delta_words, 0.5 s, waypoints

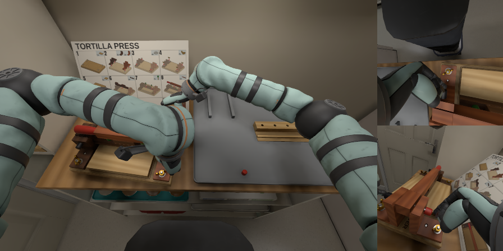R -65 391 315, -15 89 -43, -96 -3 27, 0, tips 18 37 67, 14 40 104, 5 37 63. L -78 390 186, -46 69 55, -50 -72 48, 0, tips 17 -37 68, 14 -40 105, 5 -37 62. Base. Camera 505, 0 79 61, 100 0 0

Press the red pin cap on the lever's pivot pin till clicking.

R right 5 down 2 near 1 tipaway 0t500500500i500500500m500499500 L right 3 down 3 tipaway 0t500500500i500500501m500500500 B500500500
